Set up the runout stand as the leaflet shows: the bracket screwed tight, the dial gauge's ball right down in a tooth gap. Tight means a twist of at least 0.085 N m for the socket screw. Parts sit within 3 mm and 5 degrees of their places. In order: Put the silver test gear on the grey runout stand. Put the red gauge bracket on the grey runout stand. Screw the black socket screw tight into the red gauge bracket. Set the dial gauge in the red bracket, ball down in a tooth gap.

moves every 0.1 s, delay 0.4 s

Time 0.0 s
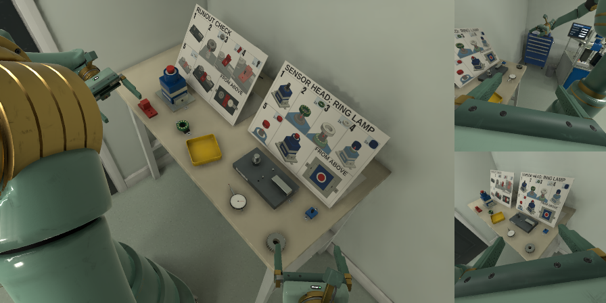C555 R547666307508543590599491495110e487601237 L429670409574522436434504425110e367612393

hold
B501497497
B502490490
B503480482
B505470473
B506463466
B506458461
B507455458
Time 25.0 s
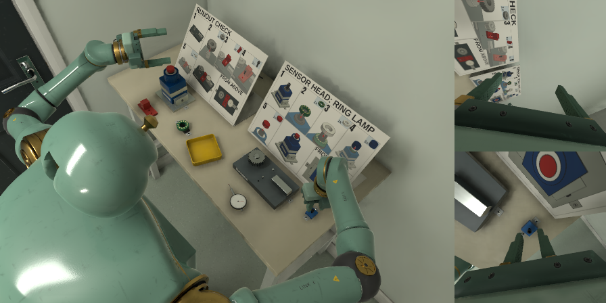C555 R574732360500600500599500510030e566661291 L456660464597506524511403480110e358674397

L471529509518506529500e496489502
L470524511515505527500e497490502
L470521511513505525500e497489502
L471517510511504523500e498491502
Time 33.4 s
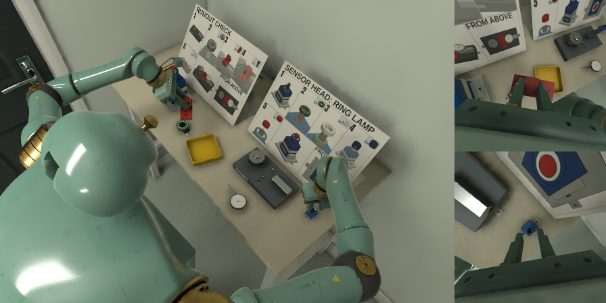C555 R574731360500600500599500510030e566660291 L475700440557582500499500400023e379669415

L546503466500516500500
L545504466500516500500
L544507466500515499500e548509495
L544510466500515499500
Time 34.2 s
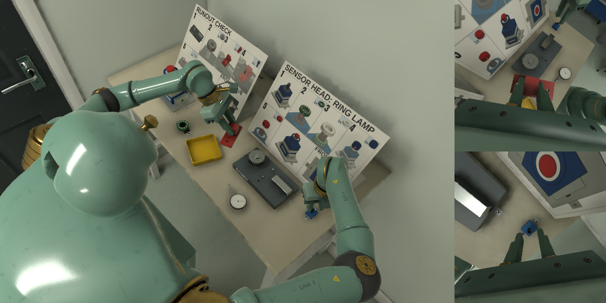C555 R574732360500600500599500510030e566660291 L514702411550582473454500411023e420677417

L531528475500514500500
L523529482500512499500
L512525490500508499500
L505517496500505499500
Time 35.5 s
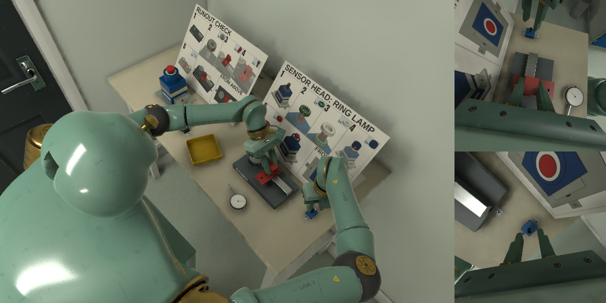C555 R574732360500600500599500510030e566660291 L541723391536582455422500438023e450678405

L498509502e500506496
L499506500
L499506500
L499506500
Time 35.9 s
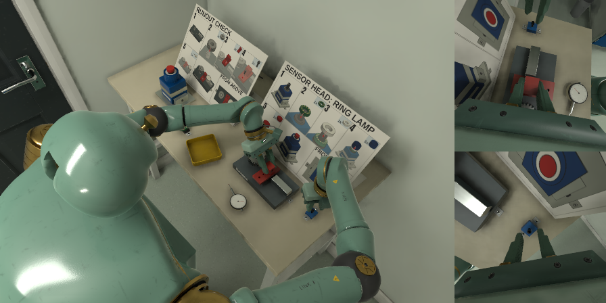C555 R574732360500600500599500510030e566660291 L539727394536582456422500437023e448679405

hold
hold
hold
L499502500500500500514
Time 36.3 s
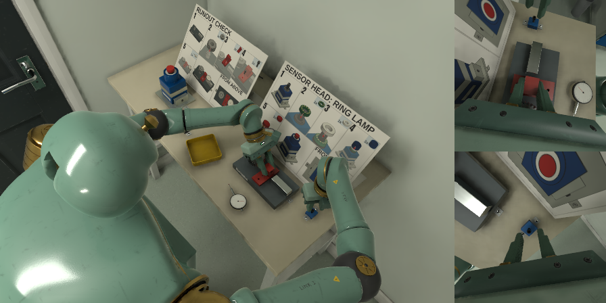C555 R574732360500600500599500510030e566660291 L540730394536582456423500437023e448681403

L499502500500500500512
hold
hold
L500494499
L500486500
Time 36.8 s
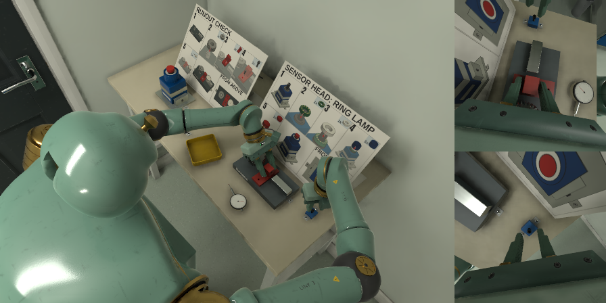C555 R574732360500600500599500510030e566660291 L539731394536582456423500437037e449681403

L498476502
L496467504
L487466513
L474474525
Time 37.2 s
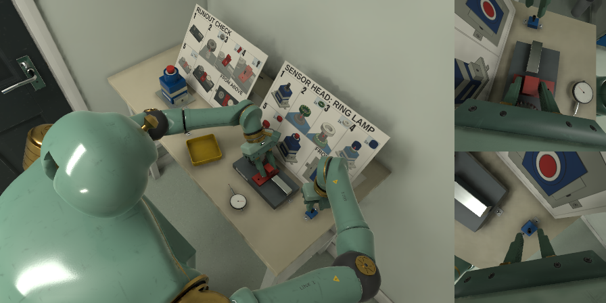C555 R574732360500600500599500510030e566660291 L539729394536582456423500437035e448681403

L465482535
L461487539
L461490539e468494515
L461492539
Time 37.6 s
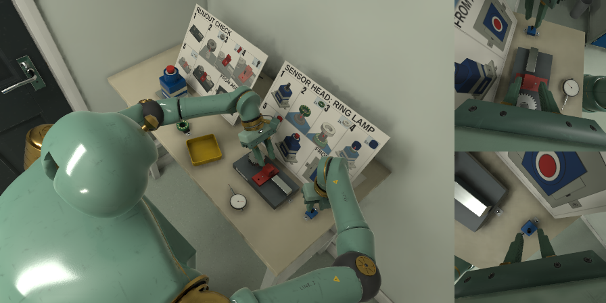C555 R574732360500600500599500510030e566660291 L536717398537582456423500437035e445676408

L462493538
L465493535
L471493528
L480495519
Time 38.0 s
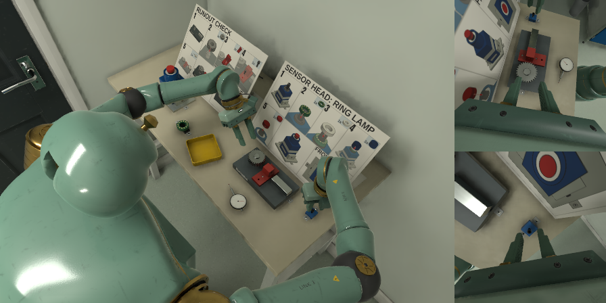C555 R574732360500600500599500510030e566660291 L520711414537582456423501437035e432673416

L488496511
hold
hold
hold
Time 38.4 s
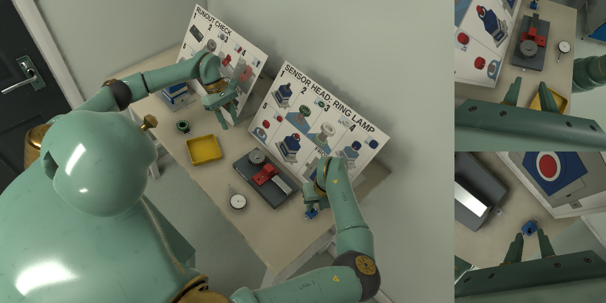C555 R574732360500600500599500510030e566660291 L505708428537582456423500437035e420668421

R499501500500495500500
R499503500500489500503
R499504499500485500500
R499505499500483500493
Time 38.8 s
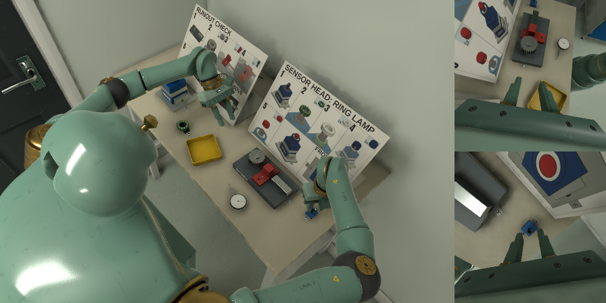C555 R574732360500600500599500510030e566660291 L504708429536582456423500437035e419668421

R499505499500482500500
R499506500500482500491
R499505500500482499500
R500505499500483499497
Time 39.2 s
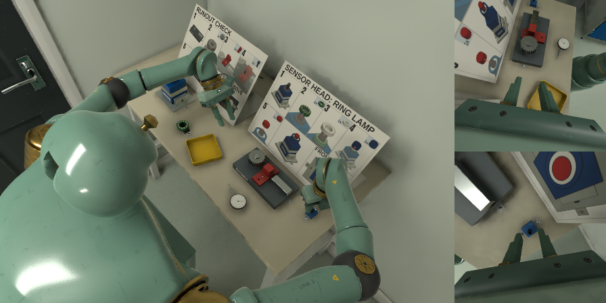C555 R573733360500600500595500530031e566660291 L504708429536582456423500437035e419668421

R500504499500485500500
R500503500500488500500
hold
R499500500500498500500
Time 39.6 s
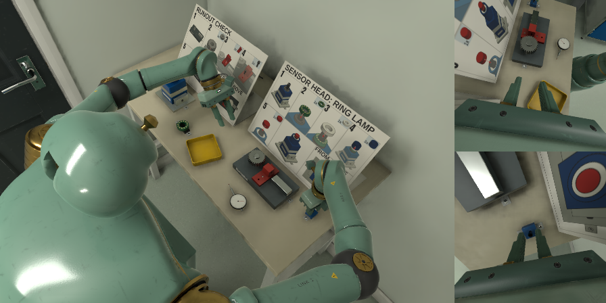C555 R573736360501600500584499554019e566661292 L504708429536582456423500437035e419668421

hold
hold
R500499499500501500481
hold
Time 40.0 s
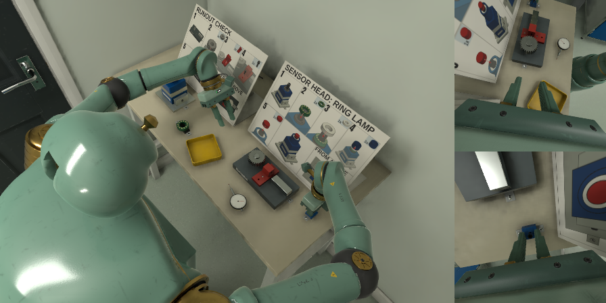C555 R573737360501600500578500563019e566661292 L504708429536582456422500437035e419668421

R500499500500500500500
R500500500
R500499500
R499495499
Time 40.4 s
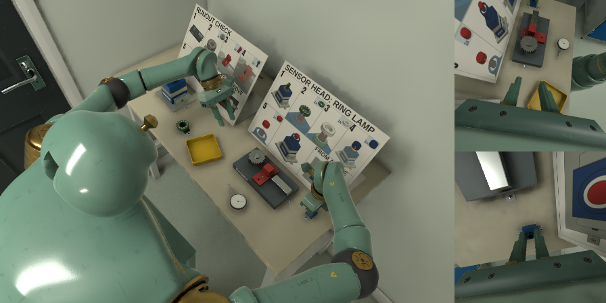C555 R573737360501600500578500563009e566661292 L504708429536582456423500437035e419668421

R499491499
R500486499
R500483500
R500484500
R500487500
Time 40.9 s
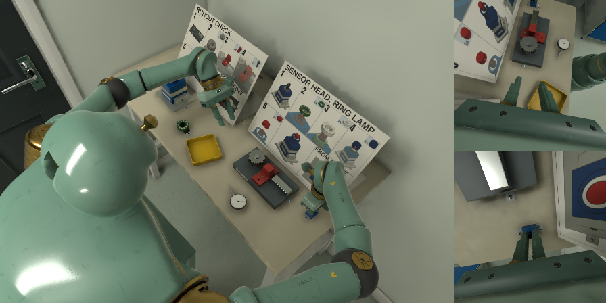C555 R573736360500600500578500563009e566660292 L504708429536582456423500437035e419668421

R499492500
R499497499
hold
hold
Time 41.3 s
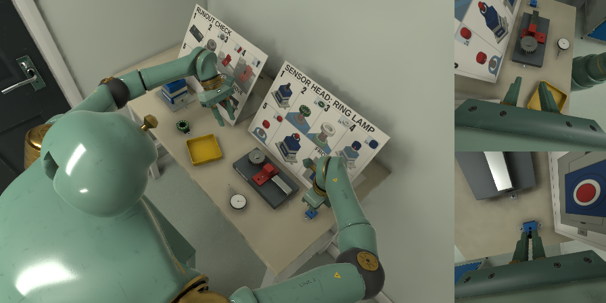C555 R573730360501600500578500563009e567657291 L504708429536582456423500437035e419668421

R497495499500497500500
R493491499500493500500
R485490498500488500500e502497496
R478491498500484500500
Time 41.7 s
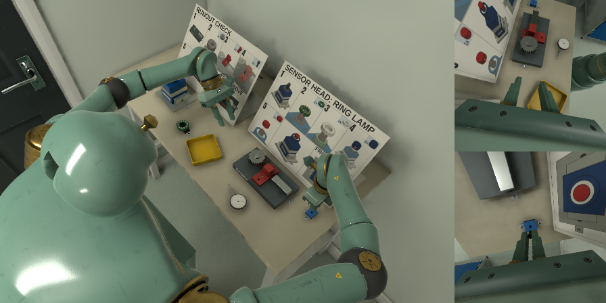C555 R573728360500600500578500563009e567656291 L504708429536582456423500437035e419668421

R474492500500482500500
R473493502499482501500
R472495505499482501500
R473496507500483500500
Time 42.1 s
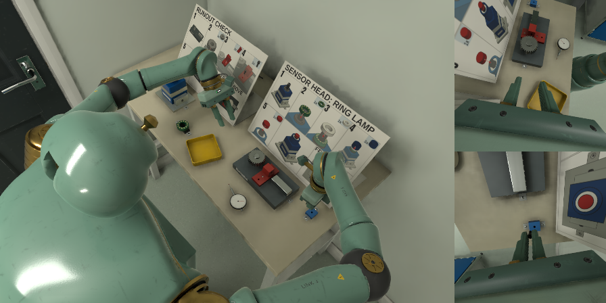C555 R567725360501600500566499575009e568654289 L504708429536582455422500437035e419668421

R474497509500483500500
R474497511500482500500
R475497513500482500500
R476498515500482500500
